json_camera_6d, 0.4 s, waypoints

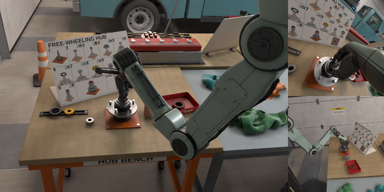R -91 -4 1152, -7 83 56, 6 -56 83, 29, tips 16 31 149, 31 78 150, 8 80 150, -14 51 67. Camera 774, 7 -83 -56
{"arm": {"position": [-0.091, -0.004, 1.152], "rotation": [-0.996, -0.090, 0.017, 0.065, -0.557, 0.828], "gripper": 0.029, "thumb": [0.016, 0.031, 0.149], "index": [0.031, 0.078, 0.150], "middle": [0.008, 0.080, 0.150], "ring": [-0.014, 0.051, 0.067]}}

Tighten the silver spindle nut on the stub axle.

{"arm": {"position": [-0.091, -0.003, 1.152], "rotation": [-0.896, 0.197, -0.397, -0.438, -0.528, 0.727], "gripper": 0.041, "thumb": [0.019, 0.026, 0.149], "index": [0.031, 0.086, 0.150], "middle": [0.008, 0.086, 0.150], "ring": [-0.014, 0.050, 0.077]}}
